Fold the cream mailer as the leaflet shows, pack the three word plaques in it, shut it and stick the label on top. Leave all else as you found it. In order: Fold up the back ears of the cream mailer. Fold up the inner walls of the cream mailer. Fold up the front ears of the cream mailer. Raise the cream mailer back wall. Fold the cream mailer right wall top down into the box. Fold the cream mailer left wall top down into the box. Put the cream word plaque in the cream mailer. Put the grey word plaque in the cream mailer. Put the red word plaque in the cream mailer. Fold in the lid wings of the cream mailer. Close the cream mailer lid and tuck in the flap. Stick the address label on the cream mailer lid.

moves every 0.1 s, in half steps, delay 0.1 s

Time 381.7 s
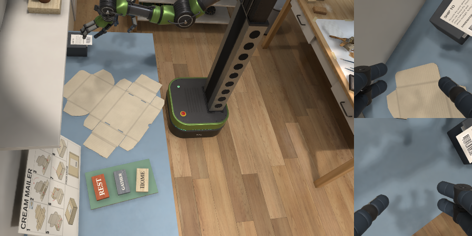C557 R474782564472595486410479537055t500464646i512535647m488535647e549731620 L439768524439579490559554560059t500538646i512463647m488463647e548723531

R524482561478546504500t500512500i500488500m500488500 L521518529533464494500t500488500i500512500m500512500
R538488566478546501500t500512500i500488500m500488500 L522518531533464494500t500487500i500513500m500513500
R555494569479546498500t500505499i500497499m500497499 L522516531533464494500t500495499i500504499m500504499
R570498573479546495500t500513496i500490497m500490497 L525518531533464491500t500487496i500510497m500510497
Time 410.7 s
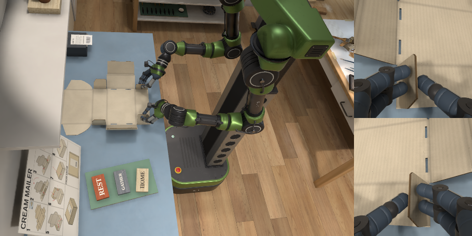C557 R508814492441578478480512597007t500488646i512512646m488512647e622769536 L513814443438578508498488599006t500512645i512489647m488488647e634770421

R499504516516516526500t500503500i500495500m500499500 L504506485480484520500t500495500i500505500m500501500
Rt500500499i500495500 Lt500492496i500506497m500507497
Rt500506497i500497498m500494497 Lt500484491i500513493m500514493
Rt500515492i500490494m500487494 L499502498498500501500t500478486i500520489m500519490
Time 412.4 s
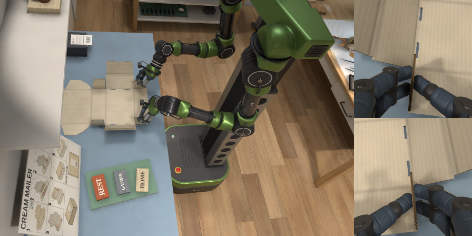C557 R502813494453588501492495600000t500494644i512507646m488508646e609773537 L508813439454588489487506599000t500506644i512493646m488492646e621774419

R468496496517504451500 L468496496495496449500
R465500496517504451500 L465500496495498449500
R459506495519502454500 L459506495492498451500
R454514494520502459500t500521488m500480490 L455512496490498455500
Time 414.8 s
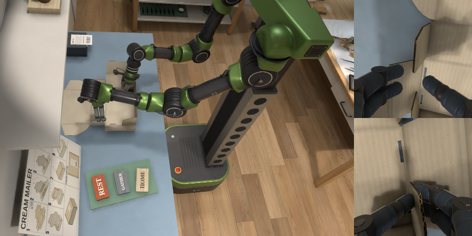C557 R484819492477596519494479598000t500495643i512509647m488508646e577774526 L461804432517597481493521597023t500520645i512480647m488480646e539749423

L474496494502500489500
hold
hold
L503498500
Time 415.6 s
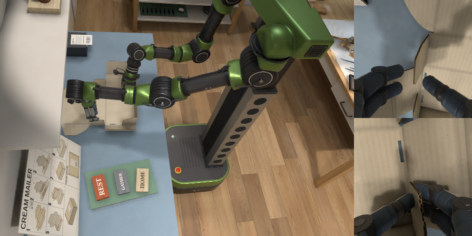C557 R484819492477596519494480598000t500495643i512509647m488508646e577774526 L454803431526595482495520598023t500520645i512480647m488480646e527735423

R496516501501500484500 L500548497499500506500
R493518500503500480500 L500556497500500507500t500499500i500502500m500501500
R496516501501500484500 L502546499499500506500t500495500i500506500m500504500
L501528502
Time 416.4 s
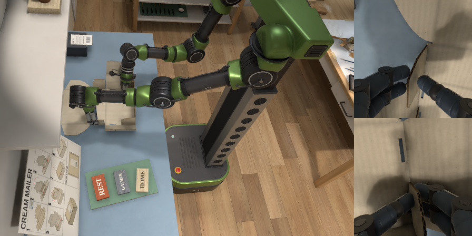C557 R483821492489597520492479597000t500495644i512509647m488508646e569773524 L454813431522596481494521598009t500513645i512489646m488486646e527735423

L502498506t500495500i500504500m500504500
Rt500514494m500480490 L502498506t500495500i500505500m500504500
L503498508t500499500i500501500m500504500
L503498508i500500499m500505500
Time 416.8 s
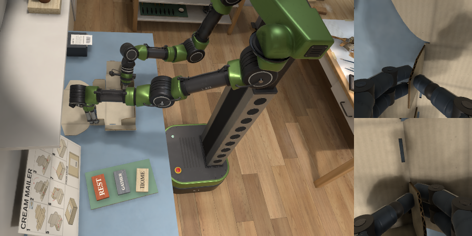C557 R483821492489597520492479598000t500495644i512509647m488508646e569773524 L454813432522596481494521598001t500509646i512491647m488490647e527734423

L505496506499500508500t500493497i500506497m500504498
L514494505498500518500t500484493i500513495m500509496
L522490504497500530500t500477487i500518492m500514492
L532488504495500538500t500478487i500519491m500516492
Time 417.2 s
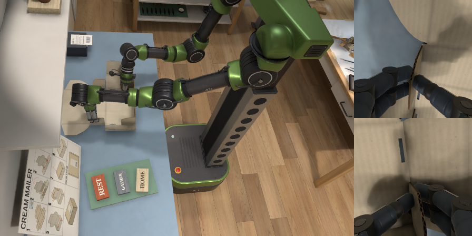C557 R483821492489597520492479598000t500495644i512509647m488508646e569773524 L454813433517597481493521598000t500507645i512492647m488492646e530739424

Ri500476485 L538486505494500543500
L541486505495500548500i500520490
L541488505495500551500
L541490505495500551500
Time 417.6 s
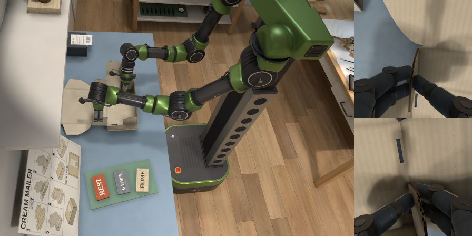C557 R483821492489597519491480598000t500494644i512508647m488508646e569773524 L459811434494597478488521597000t500506645i512492647m488493645e548757424

L541492505492500550500
L541494505492500550500
L542498507493502552500
L541502505493502552500
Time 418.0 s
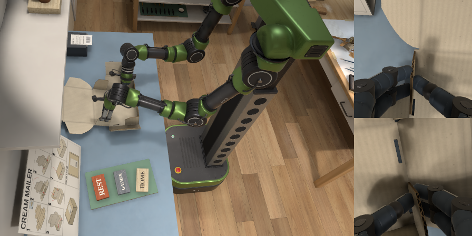C557 R483821492489597519491480598000t500494644i512508646m488508646e569773524 L464810434468592475482520596000t500506645i512492647m488493645e568768424

L541504505495502551500i500521489m500514494
L539508506493500552500
L539512506493500552500
L539516506493500549500
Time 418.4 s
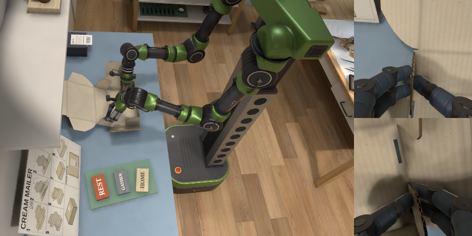C557 R483821492489597520491479597000t500494644i512507646m488509646e569773524 L469810435445579473477517596000t500506645i512491647m488493645e587774423

L538522505494500543500
L535530504497500530500
L532538504
L531546502
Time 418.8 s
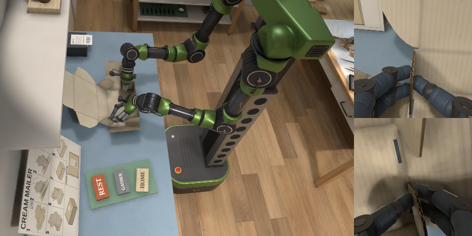C557 R483821492489597519491480598000t500494644i512507646m488508646e569773524 L475811435429564471473514595000t500506644i512492647m488493645e603775421

L528552502i500520490m500515493
L523552501
R500510503500500500500
hold
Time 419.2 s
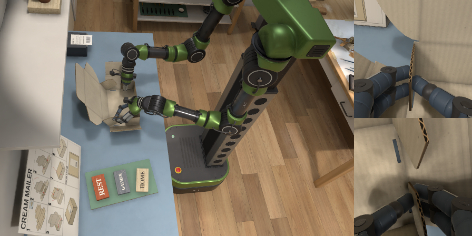C557 R483820492488597519492480598000t500494644i512507646m488508646e569773524 L479813436426561471473513595000t500505643i512490646m488492645e609775420

hold
R500512500 L495534496501502494500
hold
hold
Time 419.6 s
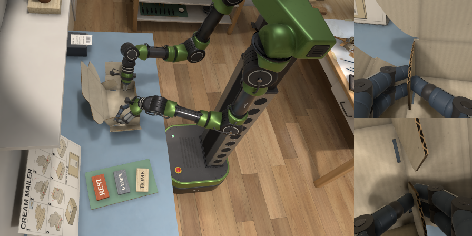C557 R483820492489597519492480598000t500494644i512508646m488508646e569773524 L480814436426561471473513595000t500504642i512490647m488491645e610775420

L492532496
hold
L496532495501498494500t500483491i500521491m500516493
L504534495501494494500
L508534494501492494500
L511534495503490493500
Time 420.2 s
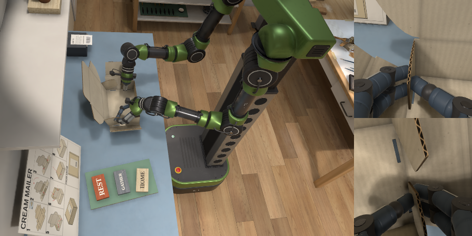C557 R483820492489597519492480598000t500494644i512507646m488508646e569773524 L480814436426560470472513595000t500504642i512490647m488491645e611775420

L512530496501490494500
L510528497501490494500
L509524499501492494500
Lt500485492i500520492
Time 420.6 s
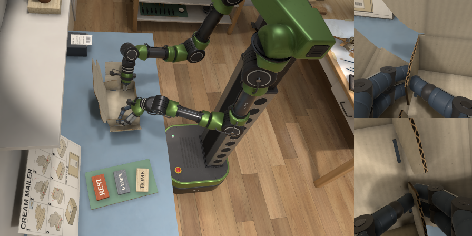C557 R483820492489597520492479598000t500494644i512507646m488508646e569773524 L483816436428561466467513594000t500503642i512490647m488490647e612775419

hold
Rt500514494i500476485m500479489
hold
hold
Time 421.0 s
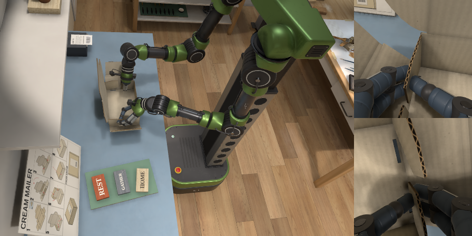C557 R483820492489597520491479597000t500494644i512507646m488508646e569773524 L484817435429561465465513593000t500503642i512490647m488489647e613775419

R498514501500500497500 L502514499498500504500
R497514500503500493500 L504516499497500512500
L507516500495500521500
R498514501 L508516501496500522500
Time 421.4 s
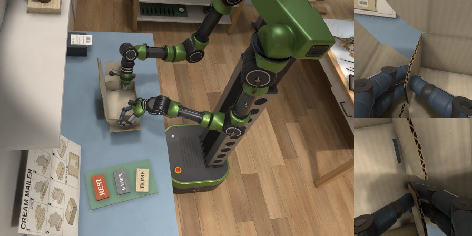C557 R483821492491598520491479597000t500494644i512507646m488508646e568773524 L484817435427558464465513593000t500503642i512490647m488489647e614775419

R498514501499500498500 L504520502497500517500
L500524500
L498524501
L497522500500500500500
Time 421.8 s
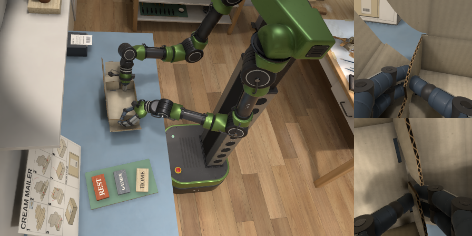C557 R483821492493598520491479597000t500494644i512507646m488509646e566772523 L485818435421549463463511593000t500503642i512490647m488489647e617774418

hold
hold
hold
hold
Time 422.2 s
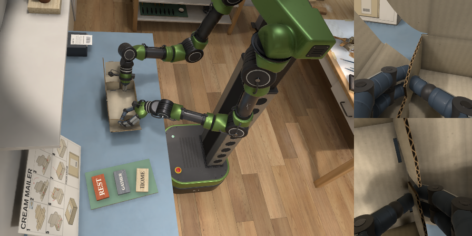C557 R483821492493598520491479597000t500494644i512507646m488509646e566772523 L485818435421549463463510593000t500503642i512490647m488489647e617774418

hold
Rt500511496i500482489m500483492
Rt500504499i500493497m500494498
R500510500t500499500i500501500m500501500
Rt500498500i500502500m500502500
